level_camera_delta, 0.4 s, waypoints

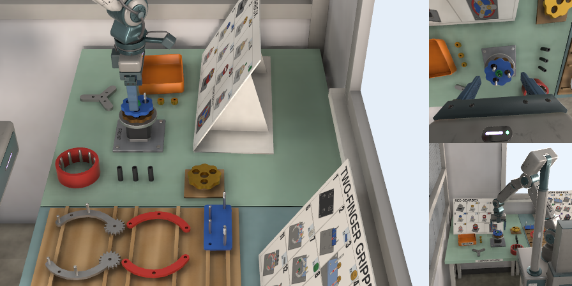R -185 975 1351, 1 100 0, -1 0 -100, 90. Base. Camera 1104, 0 64 77, 100 0 0

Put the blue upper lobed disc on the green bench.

R500531503501500500500 B500500500
